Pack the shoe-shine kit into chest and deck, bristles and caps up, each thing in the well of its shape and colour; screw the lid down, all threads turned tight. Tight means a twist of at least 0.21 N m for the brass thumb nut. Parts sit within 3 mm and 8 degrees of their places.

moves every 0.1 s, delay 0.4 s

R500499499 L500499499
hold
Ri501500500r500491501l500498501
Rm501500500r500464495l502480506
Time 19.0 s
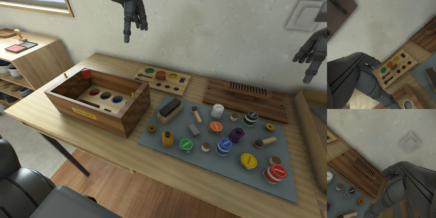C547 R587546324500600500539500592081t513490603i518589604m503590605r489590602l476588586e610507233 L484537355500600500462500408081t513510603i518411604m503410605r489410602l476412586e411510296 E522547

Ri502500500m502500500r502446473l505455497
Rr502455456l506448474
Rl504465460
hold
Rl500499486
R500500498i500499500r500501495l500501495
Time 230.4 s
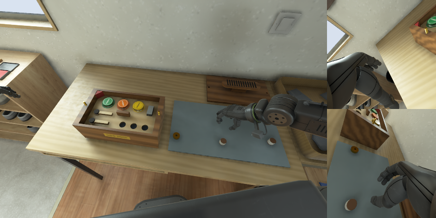C554 R570626317501600499425502567035t512516605i520563605m505563605r491534555l482532550e630553247 L368599321500600500488500401081t513510603i518411604m503410605r489410602l476412586e373547225 E491554

R571517489500484500500
R569517489500484500500
R565516490500485500500
R554516492501487500500e500497521
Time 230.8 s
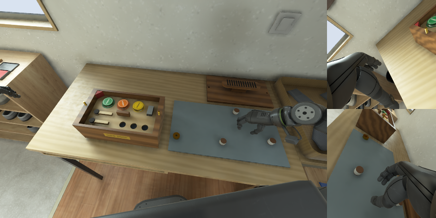C554 R592632314501600500415501553035t512516605i520563605m505563605r491534555l482532550e631554240 L368599321500600500488500401081t513510603i518411604m503410605r489410602l476412586e373547225 E491554

R541514494501490500500e499495522
R526510496
R513506498500497499500
hold
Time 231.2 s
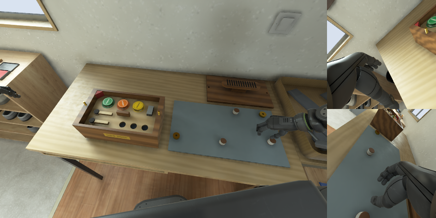C554 R611636311500600500409500541035t512516605i520563605m505563605r491534555l482532550e631555241 L368599321500600500488500401081t513510603i518411604m503410605r489410602l476412586e373547225 E491554

hold
hold
hold
hold
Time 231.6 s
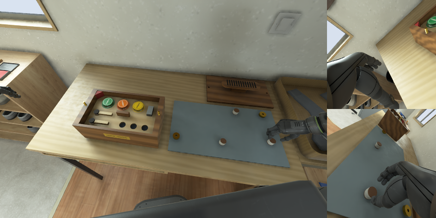C554 R622640309499600500406499533035t512516605i520563605m505563605r491534555l482532550e630554246 L368600321500600500488500401081t513510603i518411604m503410605r489410602l476412586e373547225 E491554

hold
R498500499
hold
hold
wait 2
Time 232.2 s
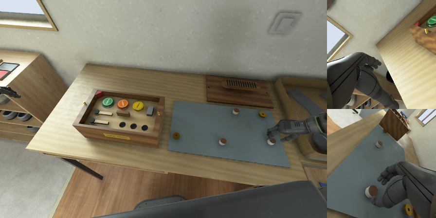C554 R622641309500600500405500533035t512516605i520563605m505563605r491534555l482532550e630554247 L368600321500600500488500401081t513510603i518411604m503410605r489410602l476412586e373547225 E491554

R500505499
R500511499t500504500i500498500m500498500
R500517499i500499500m500499500
R500519499t501508499i500497500m500497500r500500499l501501499
R500515499t500501500i500499500m500499500r500500501l500501500
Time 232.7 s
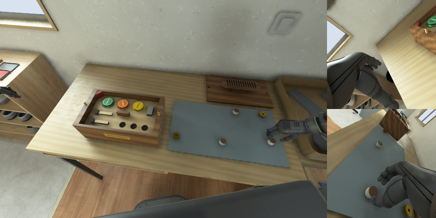C554 R621641309500600500405500533035t512516605i520563605m505563605r491534555l482532550e630554247 L368600321500600500488500401081t513510603i518411604m503410605r489410602l476412586e373547225 E491554

R500509499t500504499i500498500m500498500r500499500
Rt500508498i500496499m500496499r500500498l500500498
Rt500501500i500498500m500498500r500500501l501500500
Rt500502500i500496500m500496500r500500501
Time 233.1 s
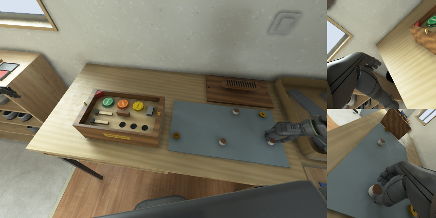C554 R621646309500600500405500533026t513522604i520560605m505560605r492534555l482533550e630554251 L368600321500600500488500401081t513510603i518411604m503410605r489410602l476412586e373547225 E491554

Rt500499500i500500501m500499500l500500501
Rt501506499i500498500m500498500r500500499l500500499
Rt501511497i500497499m500497498r500500497l500500498
Ri499496498
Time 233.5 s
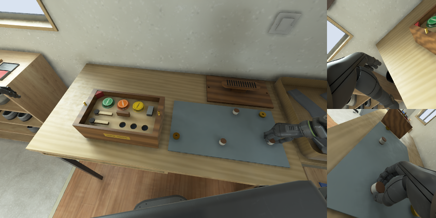C554 R621647309500600500405500533023t513524604i520559605m505559605r492534555l482533549e630554252 L368600321500600500488500401081t513510603i518411604m503410605r489410602l476412586e373547225 E491554

Rt501510497i499494498m500494498l501500498
Ri499494499r500500498l501500498
Rr500500498
Rr500500498l500500498
Rr500500498l500500498
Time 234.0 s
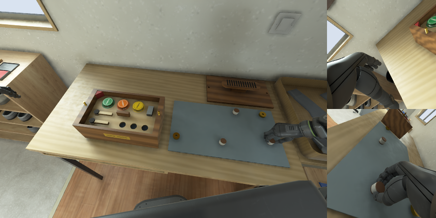C554 R621647309500600500405500533020t513525604i520558605m505558604r492534553l482533548e630554252 L368600321500600500488500401081t513510603i518411604m503410605r489410602l476412586e373547225 E491554

hold
Rr500500498l500500498
R499498499500499500500
R494490499
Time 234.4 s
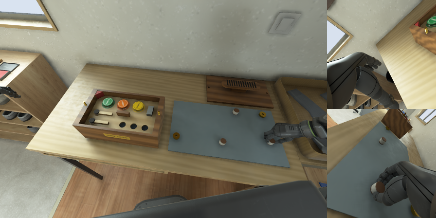C554 R621647309500600500405500533020t513525604i520557605m505557605r492533551l482533545e630554252 L368600321500600500488500401081t513510603i518411604m503410605r489410602l476412586e373547225 E491554

R486481500500498500500
R470475501500495500500r500501499l500501499
R454475502500493500500
R439477503500491500500
R431479503500490500500
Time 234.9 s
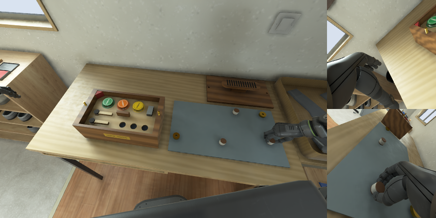C554 R620646309500600500405500532020t513525604i520557605m505557605r492533549l482533544e630554252 L368600321500600500488500401081t513510603i518411604m503410605r489410602l476412586e373547225 E491554

R427481503500489500500t500510498r500501499l500501500
R425481503500489501500
R425481503500489501500
R425481503500489501500
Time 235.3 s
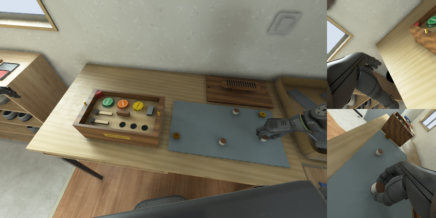C554 R604638311501600500403501524020t513525604i520557605m505557605r492534548l482534543e630553247 L368599321500600500488500401081t513510603i518411604m503410605r489410602l476412586e373547226 E491554

R425482503500489501500
R425482503500489501500
R425482503500489501500
R425481503501489501500
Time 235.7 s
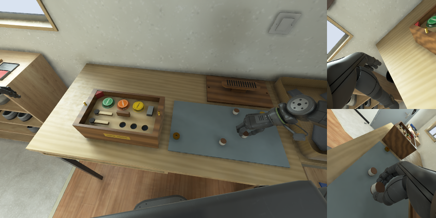C554 R581633312501600500401501512020t512525604i520557605m505557605r492535547l482535543e630553253 L368600321500600500488500401081t513510603i518411604m503410605r489410602l476412586e373547225 E491554

R424482502500489501500e477495556
R424481503500489501500e471494559
R425482503500489501500e465491561
R425482503500489501500e459491560
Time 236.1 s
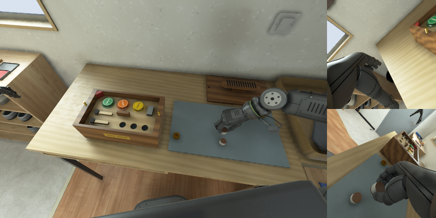C554 R561628313501600500400501502020t512525604i520557605m505557605r492535547l482535543e627552262 L368600321500600500488500401081t513510603i518411604m503410605r489410602l476412586e373547225 E491554

R425482503500490501500e452491559
R425482503500489501500e448492556
R425482503501489501500e443492552
R425484503501489501500e438493548
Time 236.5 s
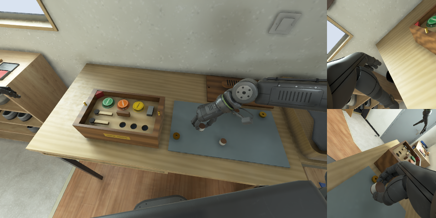C554 R535622315501600500401501489020t512525604i520557605m505557605r492535547l482535543e616550285 L368600321500600500488500401081t513510603i518411604m503410605r489410602l476412586e373547225 E491554

R425489503501489501500e435497543
R426496503500490501500t502511497i500496499r499501500e432503538
R432508503500491501500e433510531
R442520502500492501500
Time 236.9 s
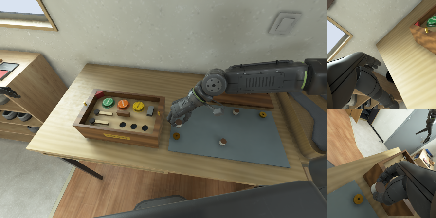C554 R515617316501600500402501479020t512525604i520557605m505557605r492535547l482535543e605548298 L368600321500600500488500401081t513510603i518411604m503410605r489410602l476412586e373547225 E491554

R460529501
R476531500501496501500
R490523500
R497514500
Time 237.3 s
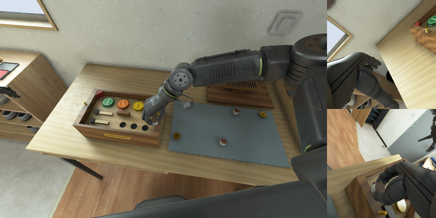C554 R493616317501600499405501468020t513525604i520557605m505557605r491536547l482535543e585548310 L368600321500600500488500401081t513510603i518411604m503410605r489410602l476412586e373547225 E491554

hold
hold
hold
hold
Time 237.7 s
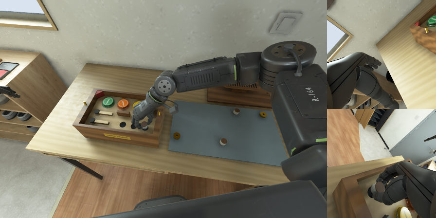C554 R485625318500600500407500464020t513525604i520557605m506557605r491536547l482535543e573554314 L368599321500600500488500401081t513510603i518411604m503410605r489410602l476412586e373547224 E491554

hold
hold
R502499499
R503499499
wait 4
